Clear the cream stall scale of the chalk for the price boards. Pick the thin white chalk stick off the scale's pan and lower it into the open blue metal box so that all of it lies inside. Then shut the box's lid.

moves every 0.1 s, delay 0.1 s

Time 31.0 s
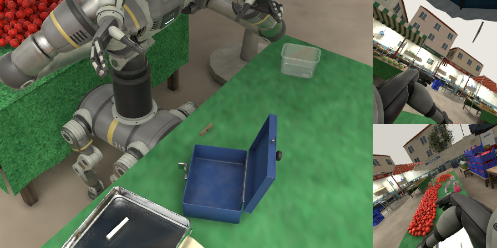C544 R462639447563537432427499432080t513490603i518589604m503590605r489590602l476588586e389667476 L542639495472514405411534531080t513510603i518411604m503411605r489410602l476412586e573700580

hold
Rm500499500
Ri498500500m500484499r500491501l500498501
Ri496500500m500463488r500464495l502480506
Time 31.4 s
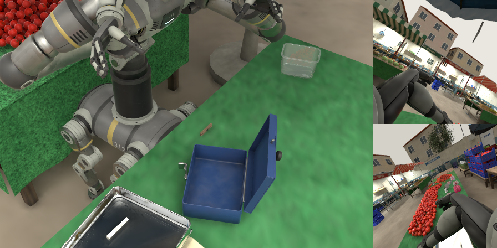C544 R462639447563537432427499432080t513490603i518589604m503588605r489590602l476588586e389667476 L542639495472514405411534531080t513510603i518411604m503411605r489410602l476412586e573700580

Ri496500500m501454468r502447472l505455497
Rm502466464r502458456l506449473
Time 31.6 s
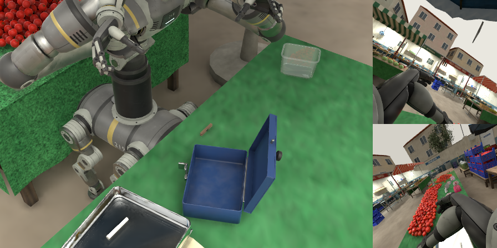C544 R462639447563537432427499432072t513490603i515589604m503560598r489563601l478574591e389667476 L542639495472514405411534531080t513510603i518411604m503411605r489410602l476412586e573700580

Rm501486474r502482464l503470461
Rl502491469
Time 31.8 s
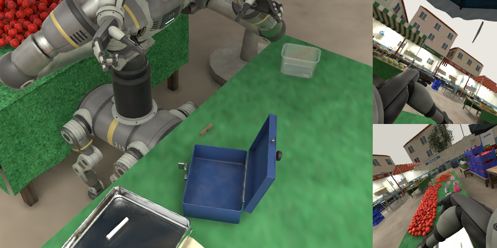C544 R462639447563537432427499432061t513490603i514588604m505538572r491534567l482534572e389667476 L542639495472514405411534531080t513510603i518411604m503411605r489410602l476412586e573700580

Rm500499494l500500489
Rr500500496l500500496
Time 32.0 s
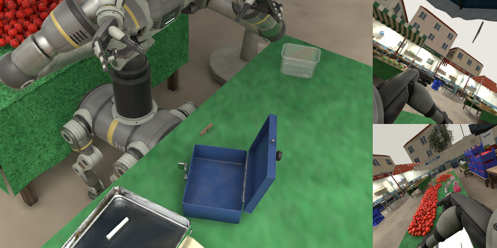C544 R462639447563537432427499432060t513489603i513588604m505537566r491533559l482532553e389667476 L542639495472514405411534531080t513510603i518411604m503411605r489410602l476412586e573700580

Rr500500498l500500498
R501502498501500500500r500500498
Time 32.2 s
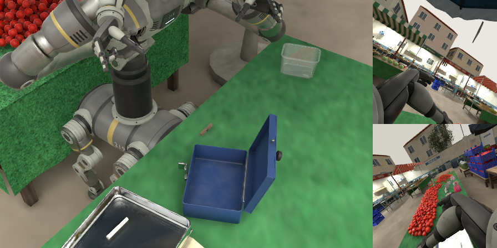C544 R462639447563537432427499432060t513489603i513588604m505537563r492533557l482532551e389667476 L542639495472514405411534531080t513510603i518411604m503411605r489410602l476412586e573700580

R503506495504500499500
R505511492506501498500
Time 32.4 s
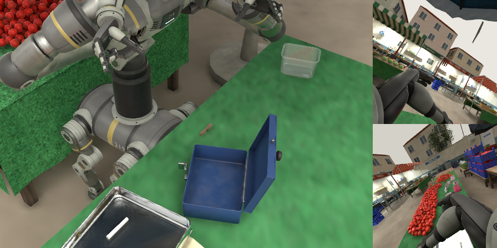C544 R463639446563537432427499432060t513489603i513588604m505536563r492533557l482532550e389667476 L542639495472514405411534531080t513510603i518411604m503411605r489410602l476412586e573700580

R507515490508501498500
R508518488510501498500e507504494
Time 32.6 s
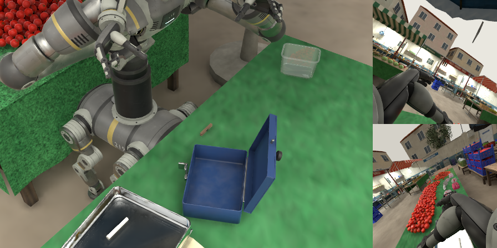C544 R464642444563540434426504432060t513489603i513588604m505536563r492533556l482532550e390668475 L542639495472514405411534531080t513510603i518411604m503411605r489410602l476412586e573700580

R510522486512501497500e509506492
R512527485514502497500
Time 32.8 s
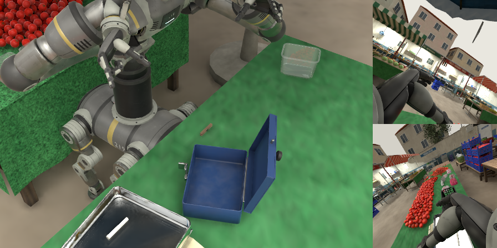C544 R466646442564544436426511434060t513489603i513588604m505536563r492533556l482532550e391668474 L542639495472514405411534531080t513510603i518411604m503411605r489410602l476412586e573700580

R514531484516503497500
R515535484518505498500
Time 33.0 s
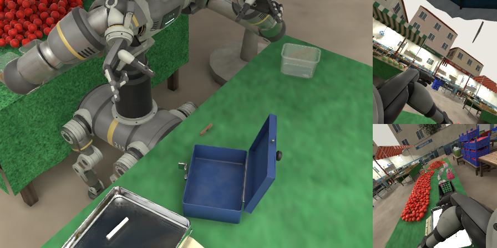C544 R469653438564549441425520437060t513489603i513588604m505536563r492533556l482532550e393670472 L542639495472514405411534531080t513510603i518411604m503411605r489410602l476412586e573700580

R516538485518506498500
R516542486519506499500e514505490
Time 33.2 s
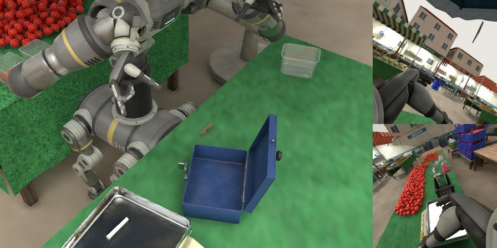C544 R472661435562556445423530443060t513489603i513588604m505536563r492533556l482532550e396671470 L542639495472514405411534531080t513510603i518411604m503411605r489410602l476412586e573700580

R515544488519508500500e513503491
R515545490519509501500e516501490
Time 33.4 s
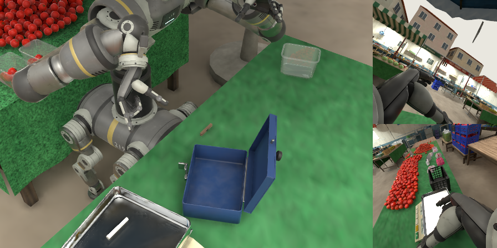C544 R475670432560563451421538452060t513489603i513588604m505536563r492533556l482532550e399672468 L542639494472514405411534531080t513510603i518411604m503411605r489410602l476412586e573700580

R514547491518511502500e518501490
R512548492518512504500e518501491
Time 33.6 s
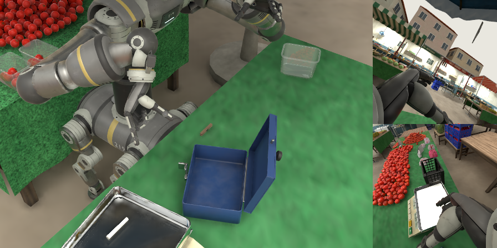C544 R477677431557568454419542460060t513489603i513588604m505536563r492533556l482532550e402673466 L542639495472514405411534531080t513510603i518411604m503411605r489410602l476412586e573700580

R509547495517513505500e519501491
R504545497515514507500e518499492
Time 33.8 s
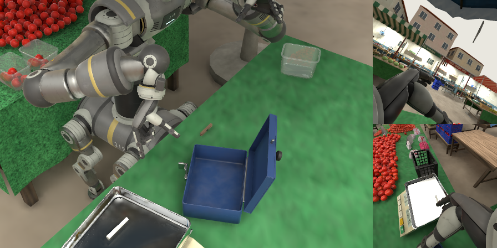C544 R481691429550577460413544477060t513489603i513588604m505536563r492533556l482532550e406673464 L542639494472514405411534531080t513510603i518411604m503411605r489410602l476412586e573700579

R502544496513516508500e517496493
R500541496511516509500e519496493
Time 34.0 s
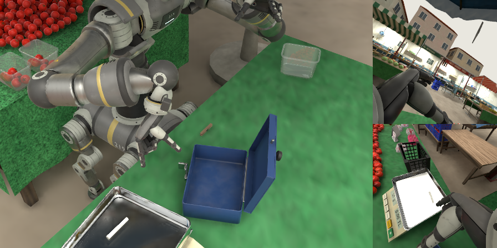C544 R481701428541584464409541491060t513489603i513588604m505536563r492533556l482532550e410673462 L542639495472514405411534531080t513510603i518411604m503411605r489410602l476412586e573700579

R495536498508517510500e517496494
R491533498507517511500e516495495
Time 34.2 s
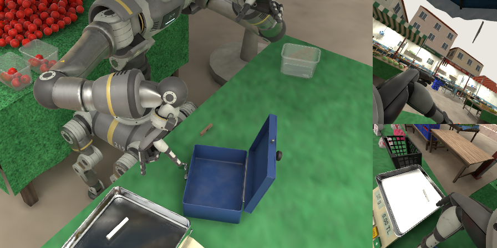C544 R481707428534588466407537502060t513489603i513588604m505536563r492533556l482532550e414672461 L542639494472514405411534531080t513510603i518411604m503411605r489410602l476412586e573700579

R488529496505517511500e515494496
R486524496503517511500e513493497
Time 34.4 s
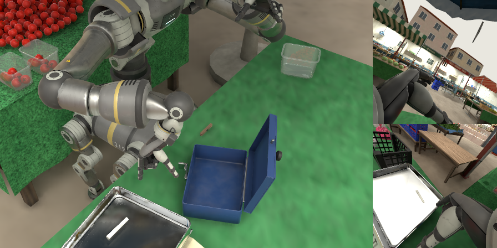C544 R479715427522592467406529516060t513489603i513588604m505536563r492533556l482532550e418671460 L542639495472514405411534531080t513510603i518411604m503411605r489410602l476412586e573700579

R484519496501516511500e513493497
R483516495500515511500e511492498
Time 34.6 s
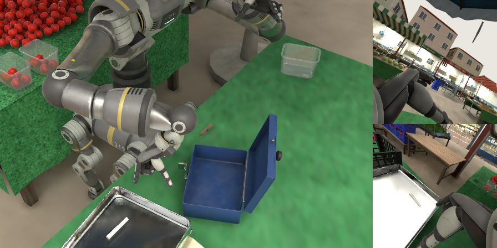C544 R475720426510594467406520529060t513489603i513588604m505536563r492533556l482532550e421670459 L542639495472514405411534531080t513510603i518411604m503411605r489410602l476412586e573700580

R483513494499514510500e511493498
R484508494498513509500e509493499
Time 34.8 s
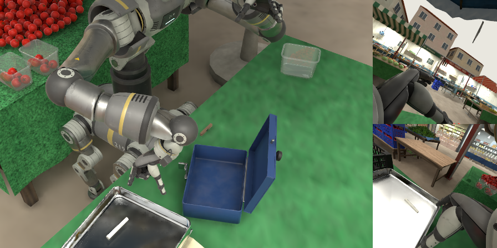C544 R470724425496594466410511542060t513489603i513588604m505536563r492533556l482532550e423668459 L542639494472514405411534531080t513510603i518411604m503411605r489410602l476412586e573700580

R484506495497512509500e508494499
R485503495497511508500e508494499
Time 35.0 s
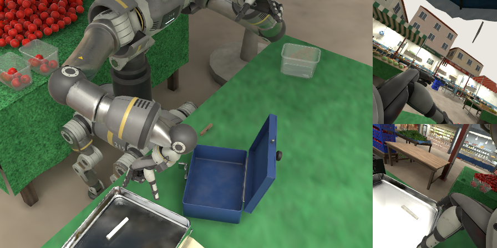C544 R466726424487593465414506550060t513489603i513588604m505536563r492533556l482532550e425667458 L542639495472514405411534531080t513510603i518411604m503411605r489410602l476412586e573700580

R487502495497509506500e504495500
R490501496498507505500e504495500
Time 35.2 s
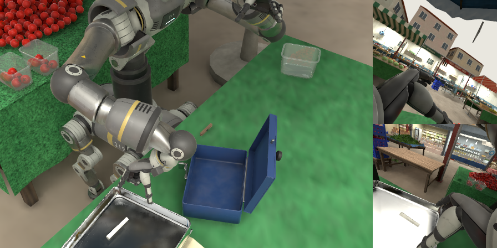C544 R463727423478591465418502557060t513489603i513588604m505536563r492533556l482532550e427665458 L542639494472514405411534531080t513510603i518411604m503411605r489410602l476412586e573700579

R492501498498505504500e503497500
R496500498e502498500
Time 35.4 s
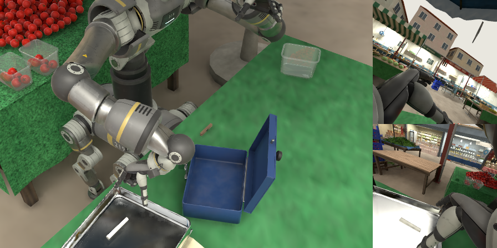C544 R461727422474590465420501560060t513489603i513588604m505536563r492533556l482532550e428664458 L542639495472514405411534531080t513510603i518411604m503411605r489410602l476412586e573700579

R498500499500501501500
hold
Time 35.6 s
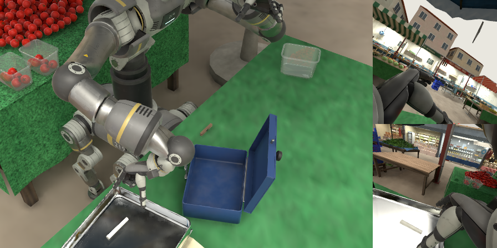C544 R460727421472589464421500561060t513489603i513588604m505536563r492533556l482532550e428664458 L542639495472514405411534531080t513510603i518411604m503411605r489410602l476412586e573700580

hold
hold
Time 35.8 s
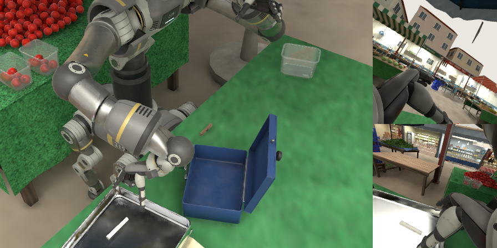C544 R460727422472589465421500562060t513489603i513588604m505536563r492533556l482532550e428664458 L542639495472514405411534531080t513510603i518411604m503411605r489410602l476412586e573700580

R497505496t500501500i499499500
R494511492t500504501i499496501
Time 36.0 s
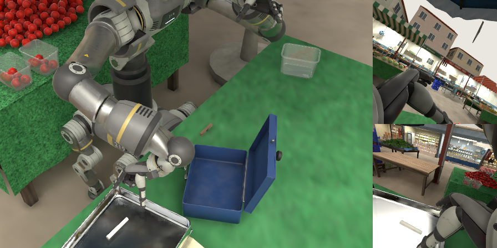C544 R460727421472589465421500562060t513489603i513588604m505536563r492533556l482532550e428664458 L542639494472514405411534531080t513510603i518411604m503411605r489410602l476412586e573700580

R492516489t500507501i500493499
R491518489t500508498i500492494
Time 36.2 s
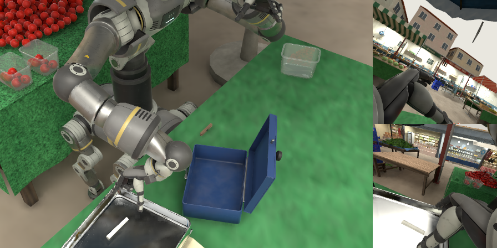C544 R458730419472589465421500562055t513492604i513583606m505536563r492533556l482532550e429665458 L542639495472514405411534531080t513510603i518411604m503411605r489410602l476412586e573700580

R490519488499500500500t500510493i500491489
R490521487t500510488i500492487
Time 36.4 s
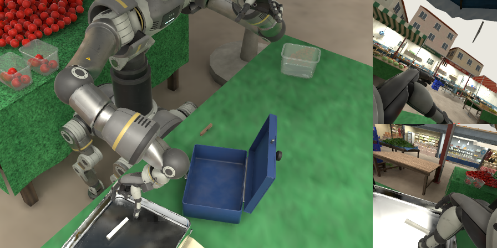C544 R456734417472589465421500562045t513498603i513576602m505536563r492533556l482532550e429666458 L542639495472514405411534531080t513510603i518411604m503411605r489410602l476412586e573700580

R492521488t500510489i500492492e501513499
R493520490t500510493i501491496
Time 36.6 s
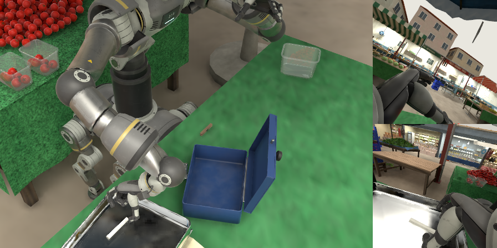C544 R454738414472589464421500562035t513506595i513570593m505536563r492533556l482532550e430668457 L542639495472514405411534531080t513510603i518411604m503411605r489410602l476412586e573700580

R493519492t500511497i501490499
R495516494t501510499i501495500
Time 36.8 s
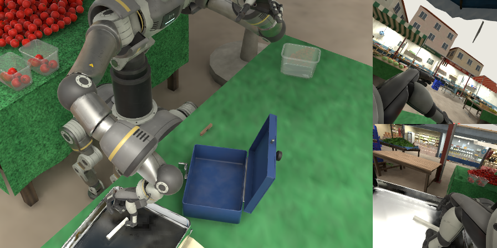C544 R453743412472589464421500562026t513512591i513564591m505536563r492533556l482532550e430671457 L542639494472515405411534531080t513510603i518411604m503411605r489410602l476412586e573700580

R497514496t501504499i501495500
R498512497
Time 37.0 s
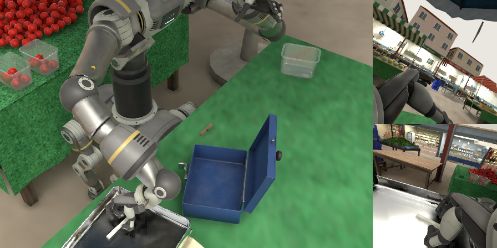C544 R452746411472589464421500562018t514518591i514561591m505536563r492533556l482532550e431673457 L542639495472514405411534531080t513510603i518411604m503411605r489410602l476412586e573700580

R499510499t500499500i500498500e499508500
R499506499t500501500e498508500
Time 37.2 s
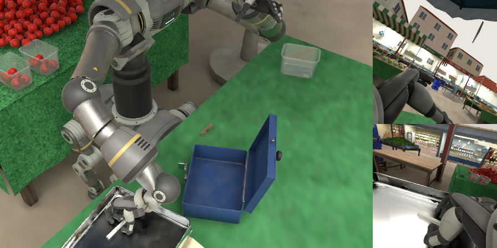C544 R451748410472589464421500562017t514518590i514559591m505536563r492533556l482532550e432674457 L542639495472514405411534531080t513510603i518411604m503411605r489410602l476412586e573700580

R499503500t500503500
R500501500t500503499i501496499m500500499r500501499
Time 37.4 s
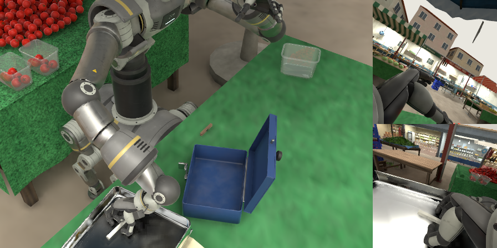C544 R451750410472589464421500562016t514519590i514558591m505536563r492533556l482532550e432676457 L542639494472515405411534531080t513510603i518411604m503411605r489410602l476412586e573700579

Rt500501500i500499500
Ri500501500
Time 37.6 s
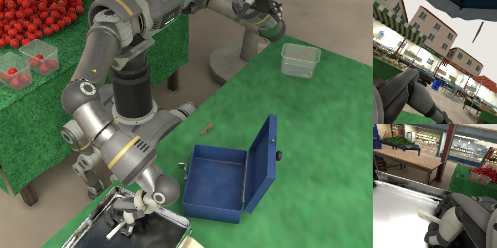C544 R451750410472589464421500562013t514520590i515556591m505536562r492534556l482532550e432676457 L542639495472514405411534531080t513510603i518411604m503411605r489410602l476412586e573700579

Rt500500501i500499501
Rt500504500i500495500m500500501
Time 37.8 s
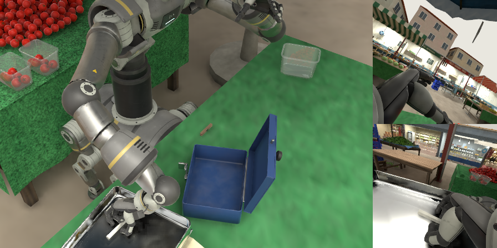C544 R451750410472589464421500562014t514520590i514557591m505536562r492534555l482532550e432676457 L542639494472514405411534531080t513510603i518411604m503411605r489410602l476412586e573700579

R500500500t500505500
Rt501505500i501495500
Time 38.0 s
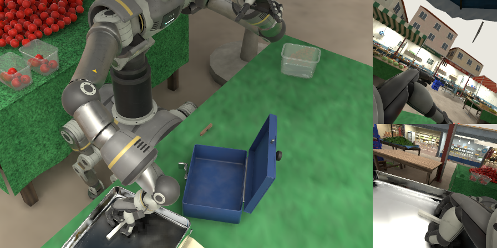C544 R451750410472589464421500562010t514522591i515554592m505536562r492534555l482532550e432676457 L542639495472514405411534531080t513510603i518411604m503411605r489410602l476412586e573700579

Ri501495500
Ri500495500
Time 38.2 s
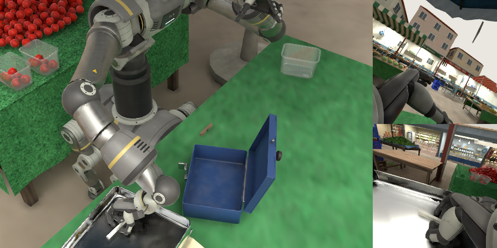C544 R451750410472589464421500562006t514525591i515552592m505536563r492534555l482532550e432676457 L542639495472514405411534531080t513510603i518411604m503411605r489410602l476412586e573700579

Rt500502500i500495500
Rt500503500i501495500
